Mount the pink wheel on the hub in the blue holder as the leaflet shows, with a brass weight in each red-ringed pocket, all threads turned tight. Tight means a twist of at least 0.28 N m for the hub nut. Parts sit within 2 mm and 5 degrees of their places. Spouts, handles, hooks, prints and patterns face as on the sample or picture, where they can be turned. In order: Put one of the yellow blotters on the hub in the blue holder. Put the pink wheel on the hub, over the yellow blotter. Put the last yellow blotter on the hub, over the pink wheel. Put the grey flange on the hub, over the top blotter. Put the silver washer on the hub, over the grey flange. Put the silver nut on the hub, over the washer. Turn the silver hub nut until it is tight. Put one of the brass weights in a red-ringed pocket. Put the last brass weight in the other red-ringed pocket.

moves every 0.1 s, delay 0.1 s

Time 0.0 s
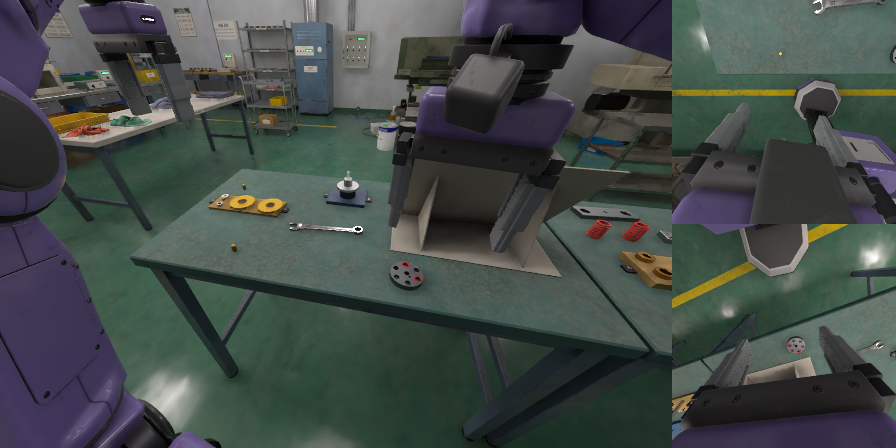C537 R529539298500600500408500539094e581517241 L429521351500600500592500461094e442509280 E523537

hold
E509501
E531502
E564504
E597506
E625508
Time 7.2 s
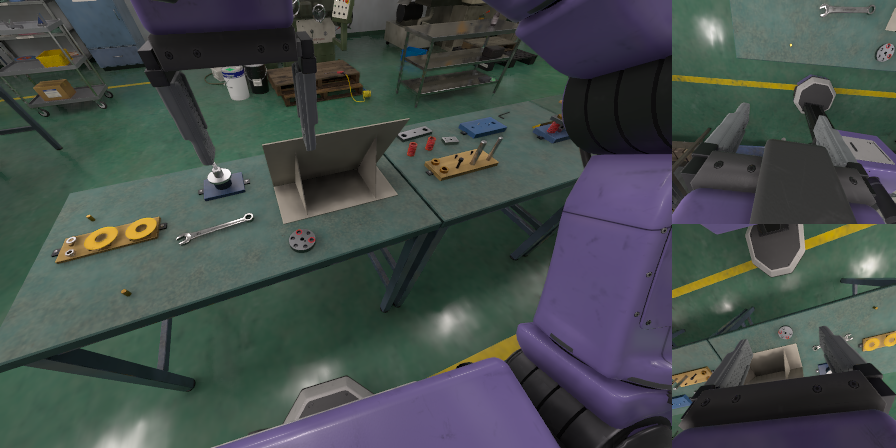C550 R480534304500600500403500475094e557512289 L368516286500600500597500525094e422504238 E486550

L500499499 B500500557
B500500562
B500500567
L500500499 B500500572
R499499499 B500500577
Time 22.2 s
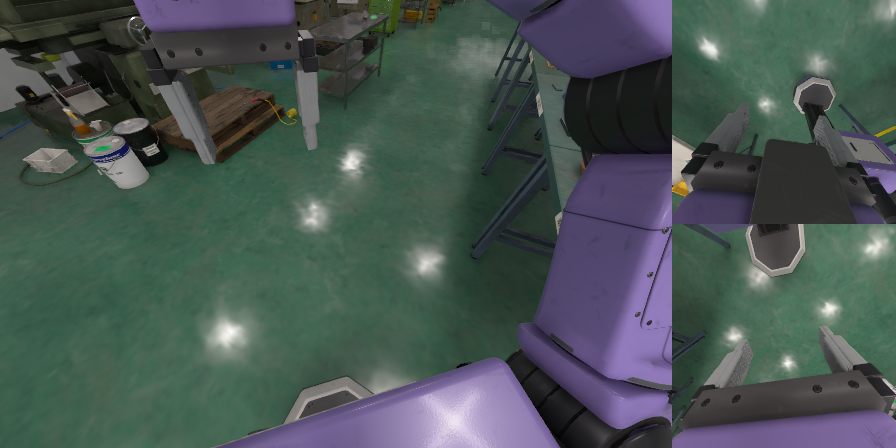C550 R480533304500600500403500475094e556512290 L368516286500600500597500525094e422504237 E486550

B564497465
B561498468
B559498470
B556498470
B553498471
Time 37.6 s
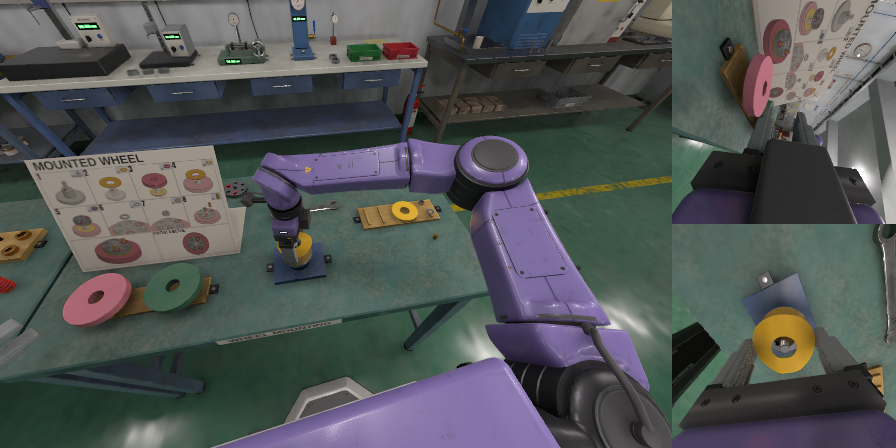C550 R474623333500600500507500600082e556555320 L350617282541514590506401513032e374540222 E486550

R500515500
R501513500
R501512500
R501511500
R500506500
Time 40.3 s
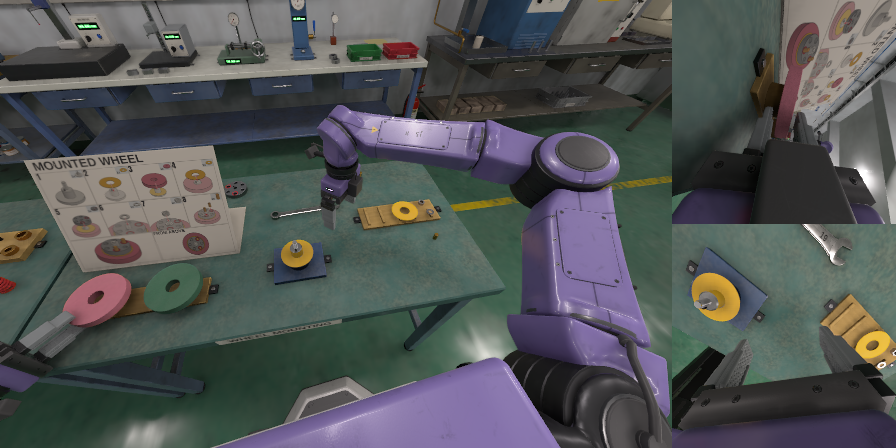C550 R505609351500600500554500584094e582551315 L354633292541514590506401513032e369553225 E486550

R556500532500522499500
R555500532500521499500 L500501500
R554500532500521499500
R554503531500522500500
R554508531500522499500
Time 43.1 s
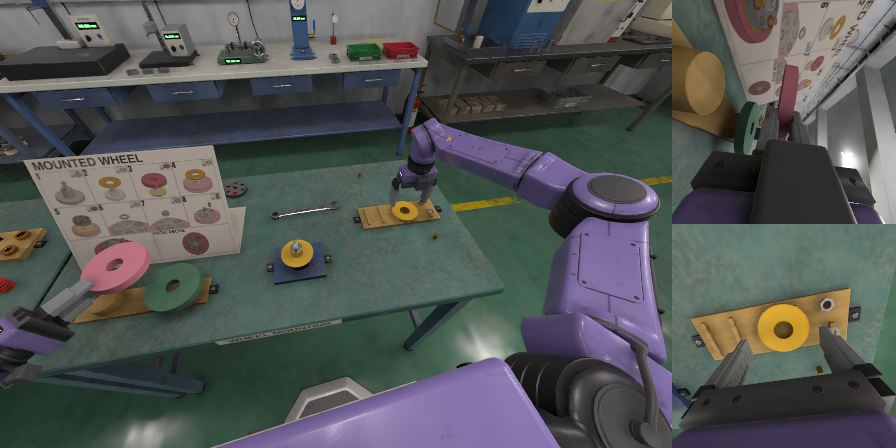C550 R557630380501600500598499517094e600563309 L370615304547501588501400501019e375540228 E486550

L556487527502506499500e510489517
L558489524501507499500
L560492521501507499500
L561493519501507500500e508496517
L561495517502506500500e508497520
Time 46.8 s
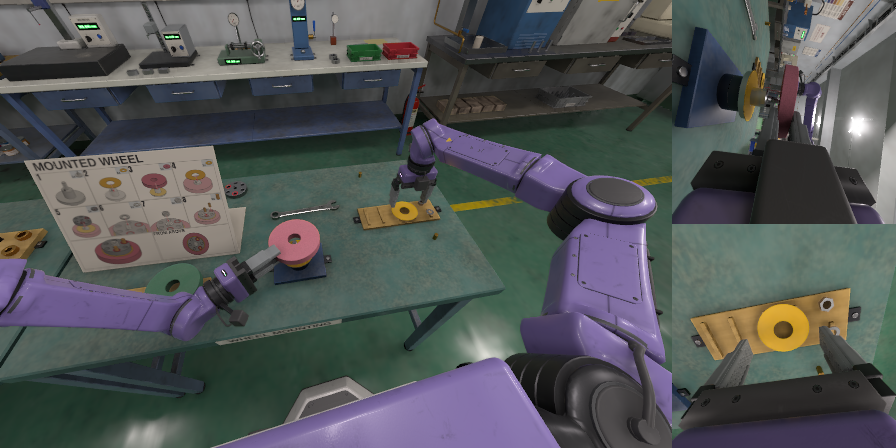C550 R557630380501600500598500517094e600564309 L465617325573500568500400500019e392542266 E486550

hold
L500500499501500499500
hold
hold
hold
L500500500
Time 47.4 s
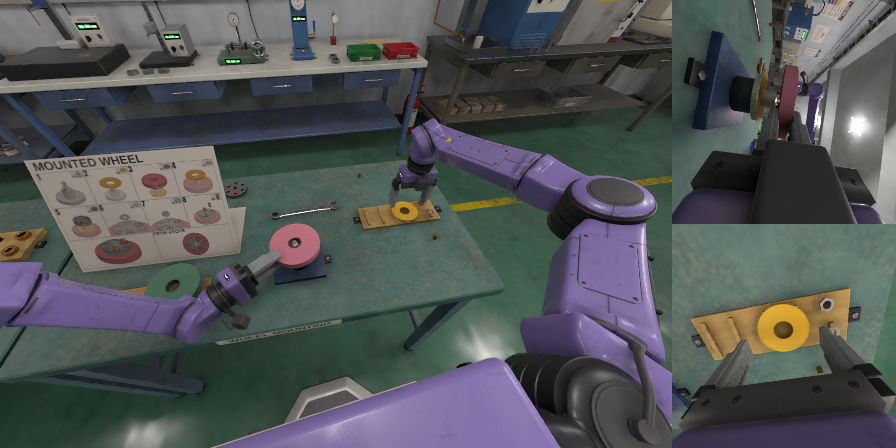C550 R557630380501600500598500517094e600564309 L465620324573500568500400500019e392545267 E486550

L501503499e503502504
L501505499e503504505
L500506500e501505504
L500505500e499506503
L500506499e499506503
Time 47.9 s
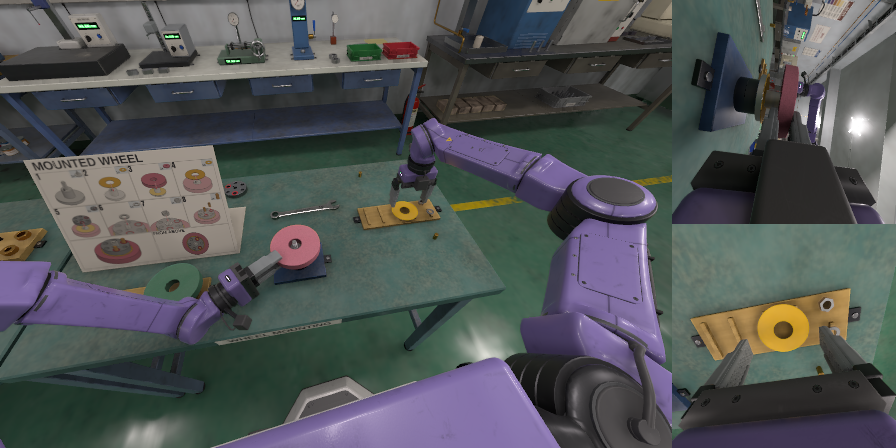C550 R557630380501600500598500517094e600564309 L465622325573500568500400500019e393546269 E486550

L501505499e499506503
L501505499
L500505499
L500505499
L500505499
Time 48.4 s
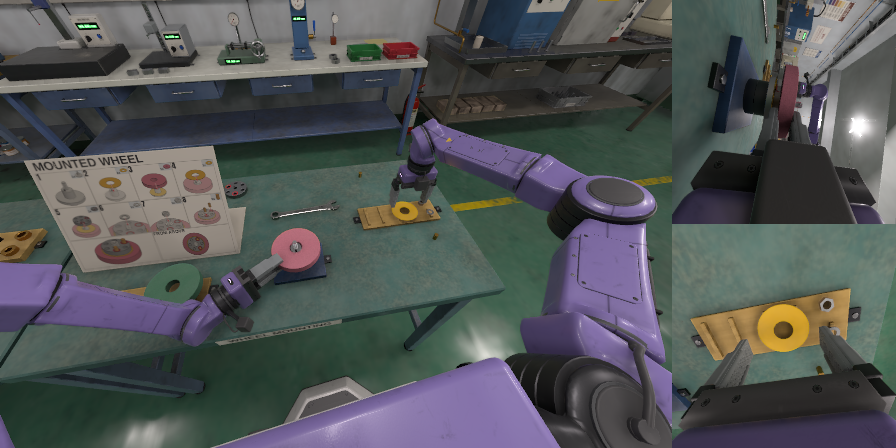C550 R557630380501600500598500517094e600564309 L465625325573500568500400500019e392549270 E486550

L501505499
L501504499
L500502499
hold
hold
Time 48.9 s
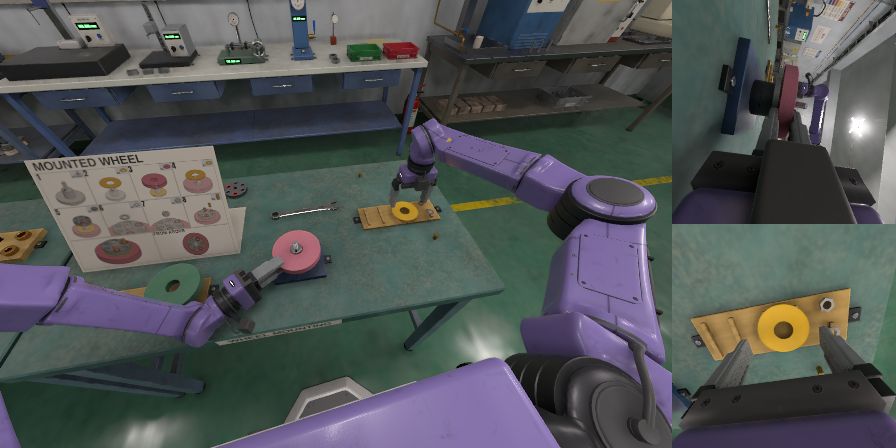C550 R557630380501600500598500517094e600564309 L465627325573500568500400500019e392552271 E486550

L500500499500500500513
hold
hold
hold
hold
hold
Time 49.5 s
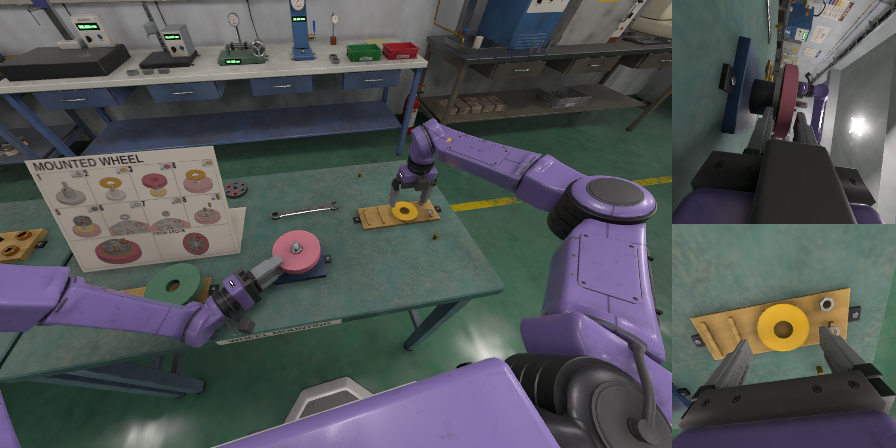C550 R557630380501600500598500517094e600564309 L465627325573500568500400500032e392552271 E486550

hold
R500507500 L496500496
R499515501 L491500491
R499520501 L484500485
R499520501 L479499480500501500500
R499518500 L472494474500504500500e490485482
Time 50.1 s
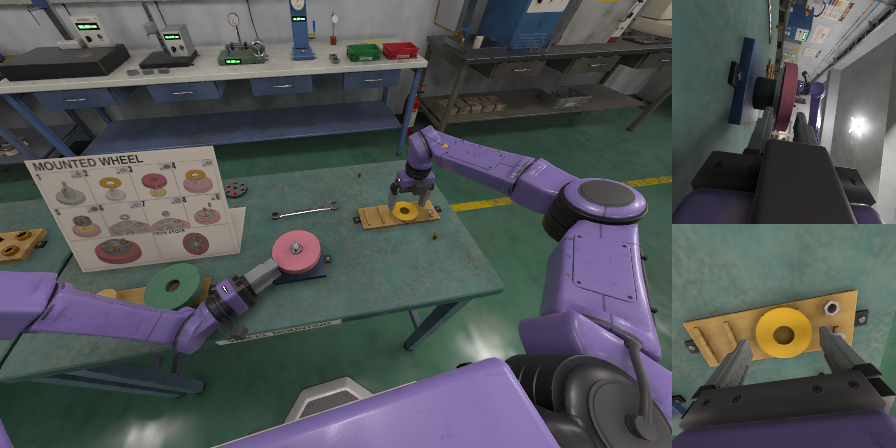C550 R557635381501600499598500517094e599566309 L461628321573500568500400500032e390551269 E486550

R500514499 L467489469500509500500e491477478
R500508499 L463480465500515500500e495469475
R501503500501500501488 L461474463500520500500e498466473
L462472464500522500500e501468475
R500500500 L466474467500521500500e501476479
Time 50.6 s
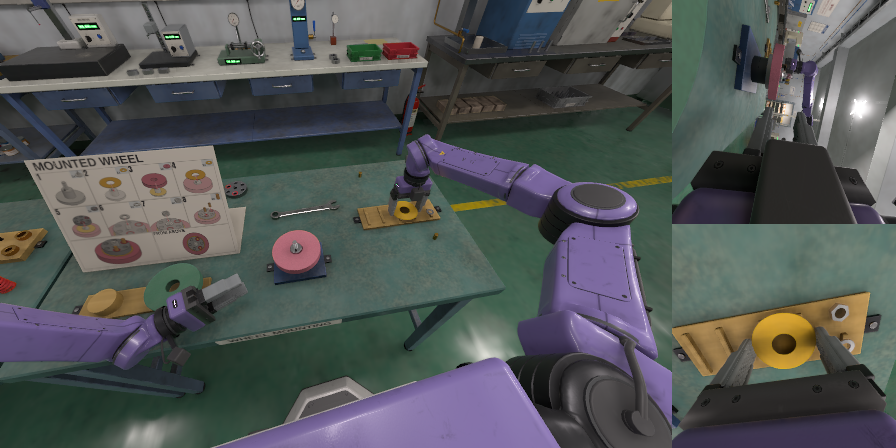C550 R557640381500600500598500517083e599568310 L445620306585500552500400500032e387540259 E486550

L474480475500516500500e501484484
L482486483500511500500e500491490
L491493491
L497496496500503500500
hold
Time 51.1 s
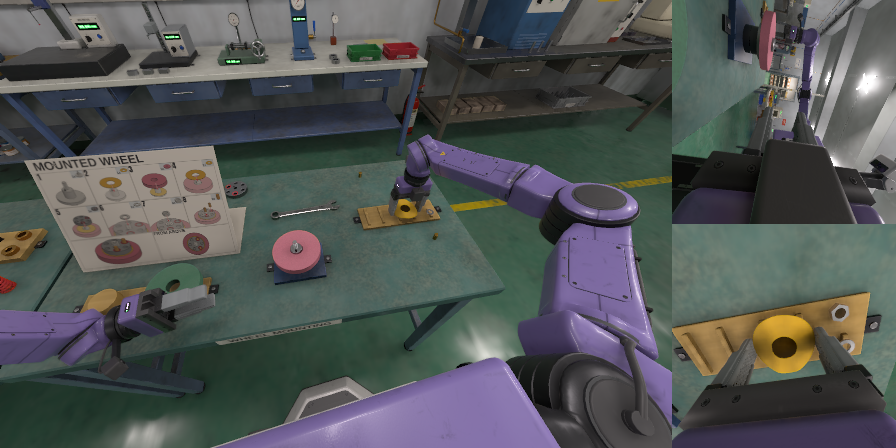C550 R557640381500600500598500518082e599568310 L436613296594501535501400500032e387532252 E486550

L500500500
hold
R500498500
R499492499500499500500
R497484498500497500500
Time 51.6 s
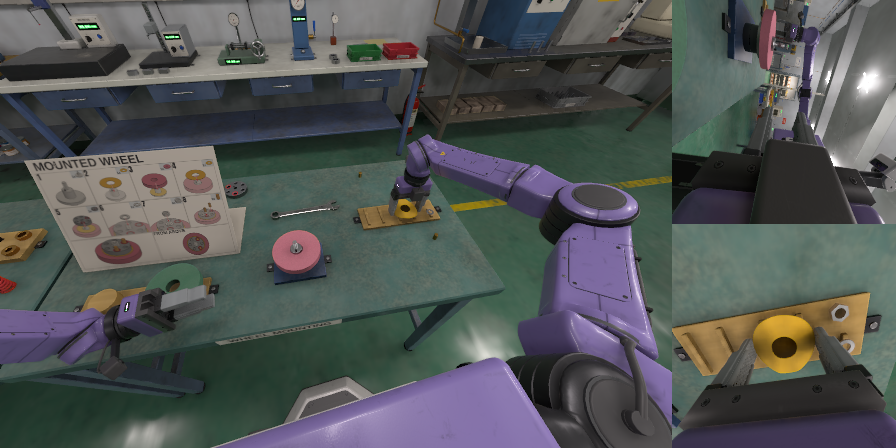C550 R557640381500600500598500518082e599568310 L436613296594501534501400500032e387532252 E486550

R487477492500492500500
R475474485500487500500
R461476478500482499500
R453481473499479499500
R448484471499477500500
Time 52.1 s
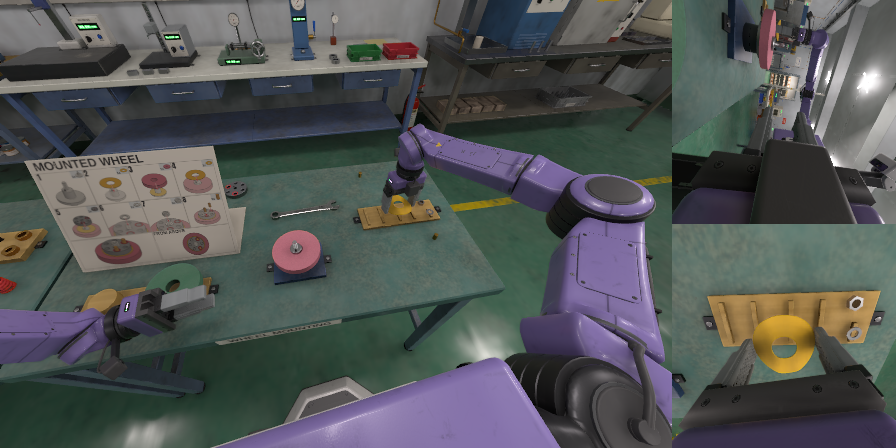C550 R546630375500600501593500536082e599564309 L435613296594501534501400500032e387533252 E486550

R448485470499477500500
R448485470500477501500
R448485469500478500500
R448485469500478500500
R448485470499477500500
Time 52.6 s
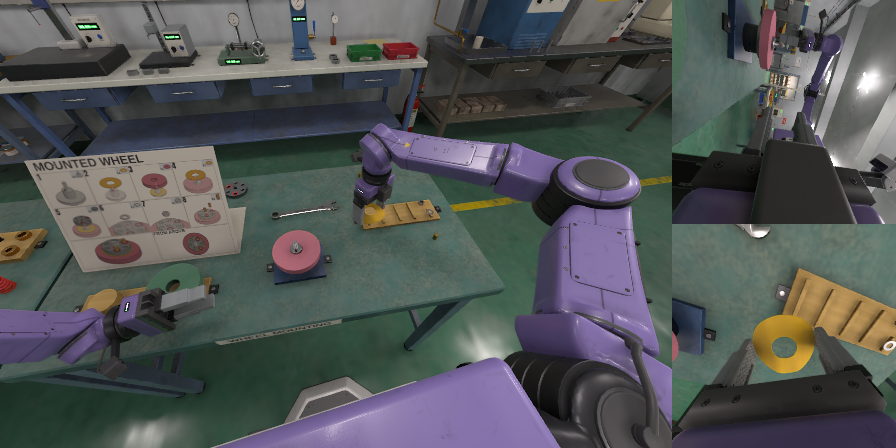C550 R522623360501600500574499567082e592558313 L435613296594501534501400500032e387533252 E486550

R448484471499477501500
R448485470499477501500
R448485470500477501500e466494509
R448485470500477500500
R448485470500478500500
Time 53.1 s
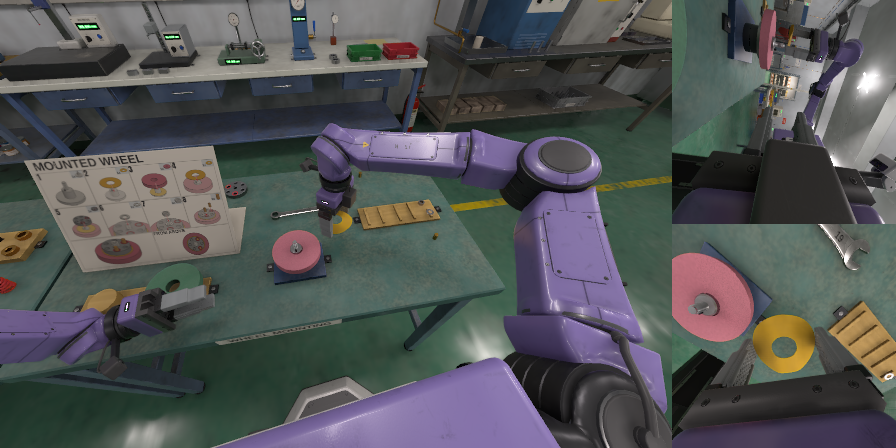C550 R500616348500600500547500588082e578553317 L436613296594501534501400500032e387532252 E486550

R449486470500478500500
R453489472500479501500
R460494477500481501500
R474504485500486501500
R487511493500492500500
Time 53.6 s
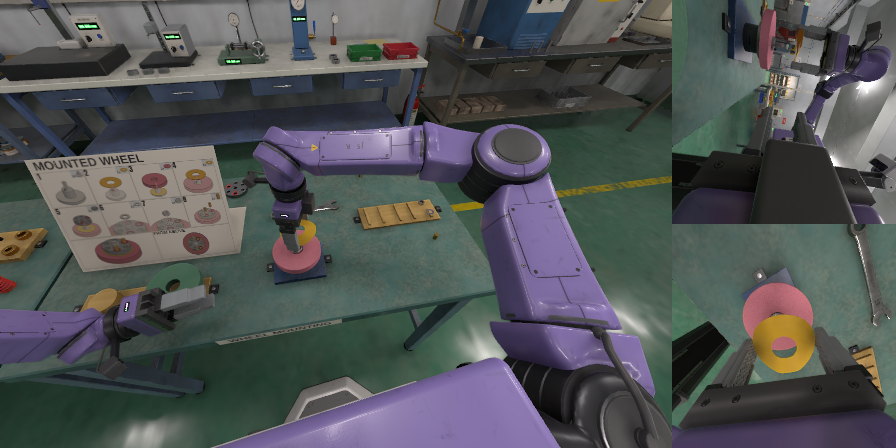C550 R476611334500600500512500599082e559550319 L436612296594501534500400500032e388532252 E486550

R497510498
R500505500
R501501500500500501500
hold
hold
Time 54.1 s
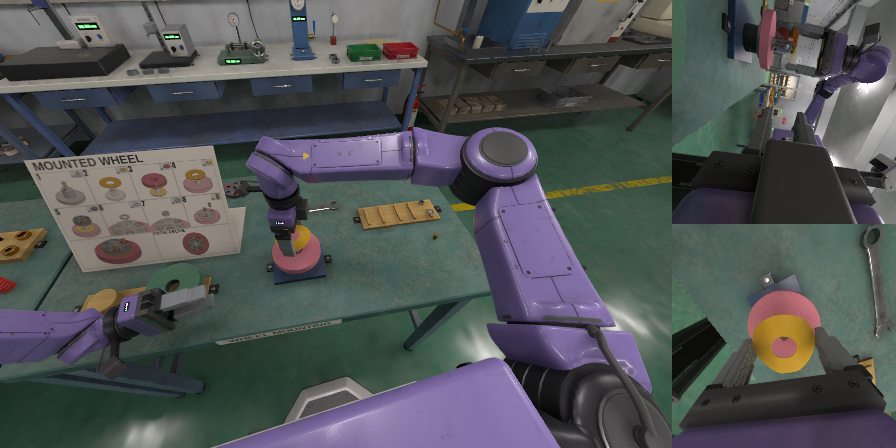C550 R474614333500600500507500600082e556551319 L436612296594501534501400500032e387532252 E486550

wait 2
R500506500
R500513500
R500518500
R500518500
R501516500
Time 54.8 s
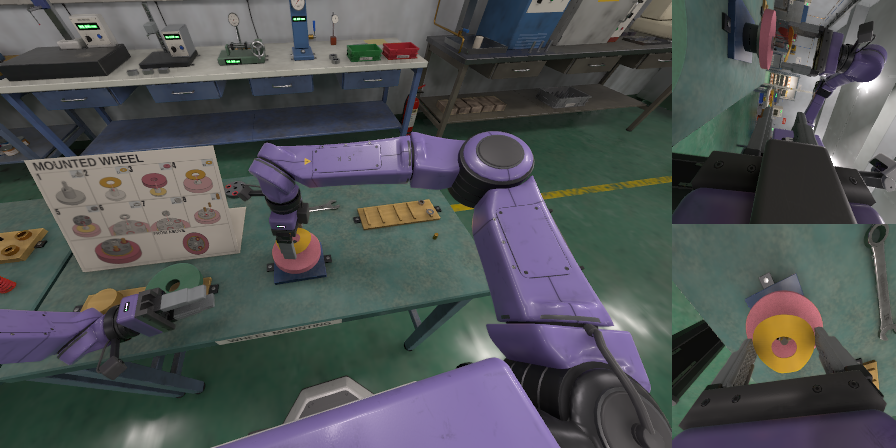C550 R474617333500600500507500600082e556553320 L436612296594501534501400500032e387532252 E486550

R501514500
R501511500500500500500
R500509500
R500506500
hold
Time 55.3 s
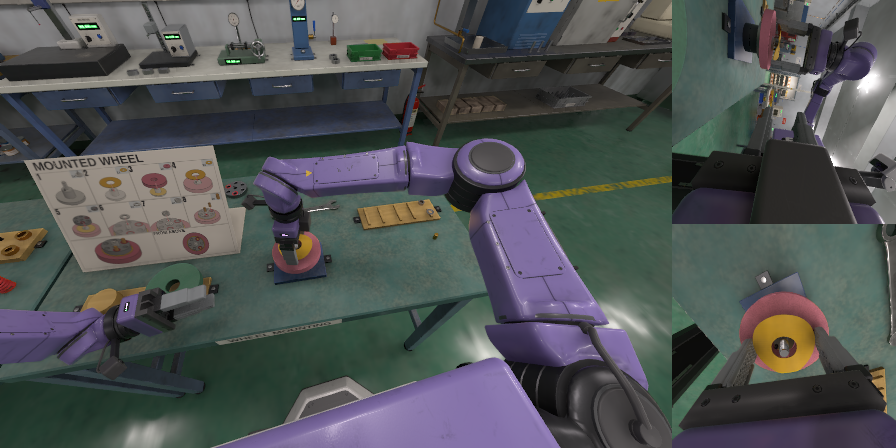C550 R474624333500600500507500600082e556556321 L436612296594501534501400500032e387532252 E486550

hold
hold
R500499500500500500512
hold
hold
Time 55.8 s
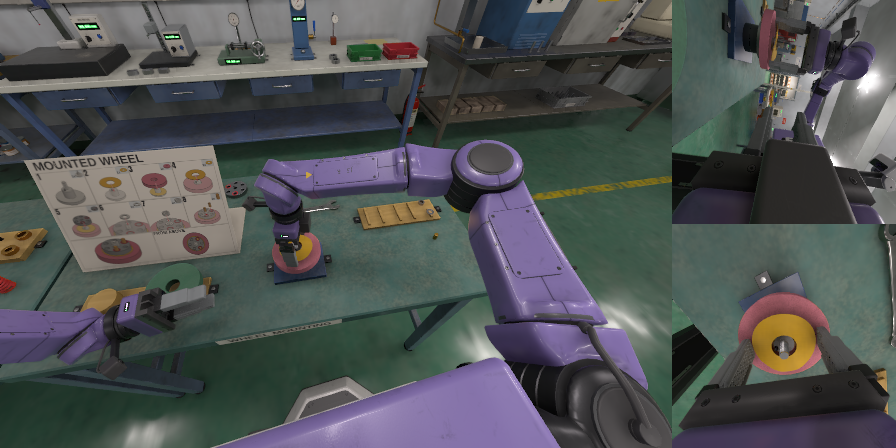C550 R474625333500600500507500600094e556557321 L436612296594501534501400500032e387532252 E486550

hold
hold
hold
R500493500500501500500
R502485501500502500500
R511477505500506500500
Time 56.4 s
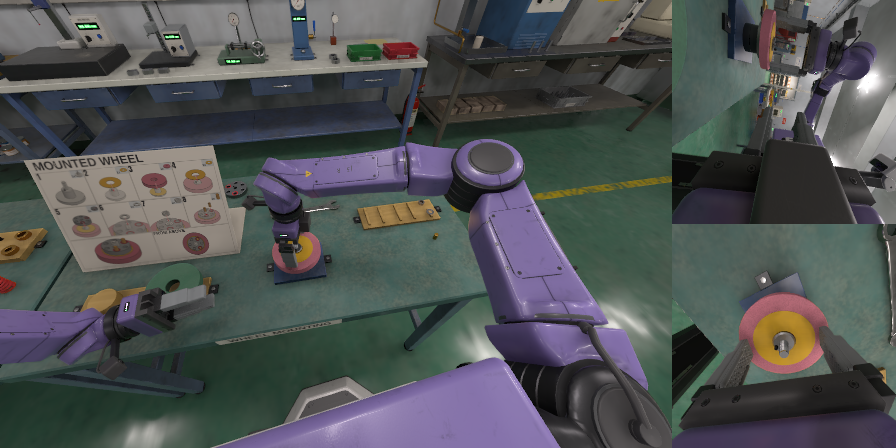C550 R474623333500600500507500600094e556556321 L436612296594501534501400500032e387532252 E486550

R523475510500510500500
R537482518500515500500
R547493523500517500500
R553500526500519500500
R554501527500519500500
